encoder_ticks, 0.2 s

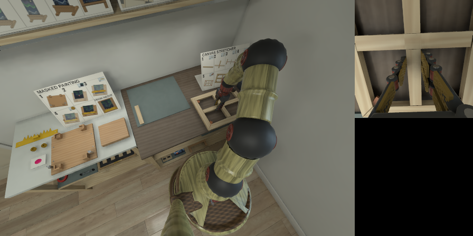R joints 27 24 36 90 -1 30 -127, 527 -257 36, 1 -1 -100, -98 -17 0, 29. Torso joints 259. Base. Camera 42 173 912, 46 -10 -88, -22 -98 0
2358,2320,2455,3070,2041,2384,606,29,259,0,0,2048

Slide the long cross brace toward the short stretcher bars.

2358,2297,2466,3095,1999,2358,612,18,259,0,0,2048
